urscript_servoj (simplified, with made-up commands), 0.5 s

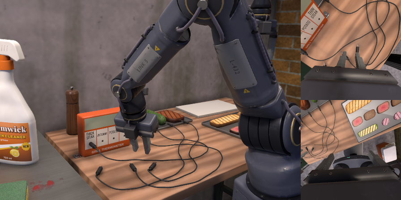R joints -48 25 -3 76 -13 93 45, 377 17 326, 0 0 -100, 0 -100 0, 110. L joints 115 18 73 117 -12 42 -81, 309 428 71, 30 -25 -92, -65 -76 -1, 28. Torso joints 536. Camera -410 639 412, 92 -30 -25, -30 -95 2
right: servoj([-0.8309, 0.4415, -0.0560, 1.3188, -0.2230, 1.6317, 0.7919])
right: rq_move(0)
left: servoj([2.0086, 0.3165, 1.2693, 2.0374, -0.2176, 0.7379, -1.4221])
left: rq_move(191)
set_torso([0.536])

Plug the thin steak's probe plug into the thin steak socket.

left: servoj([2.1149, 0.2794, 1.3344, 2.1370, -0.1735, 0.6734, -1.4747])
